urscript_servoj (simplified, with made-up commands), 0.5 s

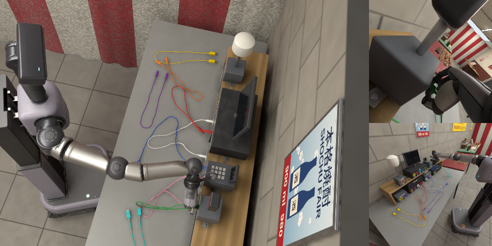R joints 84 39 107 35 32 100 -74, 577 -488 221, 8 -17 -98, -40 -91 13, 3, tips 13 28 89, 15 50 92, 5 38 52, -9 37 47. Torso joints 792. Base. Camera 357 -803 1816, 15 40 -91, 98 -21 7
servoj([1.4616, 0.6762, 1.8674, 0.6135, 0.5517, 1.7380, -1.2918])
rq_move(245)
set_thumb([0.013, 0.028, 0.089])
set_index([0.015, 0.050, 0.092])
set_middle([0.005, 0.038, 0.052])
set_ring([-0.009, 0.037, 0.047])
set_torso([0.792])
set_base([0.000, 0.000, 0.0000])

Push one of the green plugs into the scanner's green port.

servoj([1.4714, 0.6727, 1.8857, 0.5941, 0.5751, 1.7199, -1.3079])
rq_move(255)
set_thumb([0.019, 0.053, 0.072])
set_index([0.022, 0.025, 0.070])
set_base([0.000, 0.000, -0.0002])
